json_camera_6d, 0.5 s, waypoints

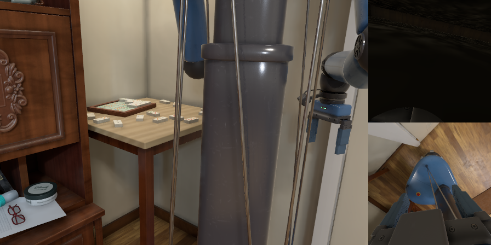R 409 62 816, -2 97 26, 36 25 -90, 94. L 177 -61 1285, -2 96 26, 78 18 -59, 28. Base. Camera 1078, 2 -96 -26
{"right": {"position": [0.409, 0.062, 0.816], "rotation": [0.933, -0.073, 0.351, 0.358, 0.252, -0.899], "gripper": 0.094}, "left": {"position": [0.177, -0.061, 1.285], "rotation": [0.622, -0.193, 0.759, 0.783, 0.182, -0.595], "gripper": 0.028}, "base": [0.000, 0.000, 0.000]}

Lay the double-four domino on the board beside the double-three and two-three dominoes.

{"right": {"position": [0.409, 0.062, 0.816], "rotation": [0.933, -0.073, 0.351, 0.358, 0.252, -0.899], "gripper": 0.094}, "left": {"position": [0.141, -0.103, 1.279], "rotation": [0.608, -0.192, 0.771, 0.794, 0.175, -0.582], "gripper": 0.022}, "base": [0.000, 0.000, 0.000]}
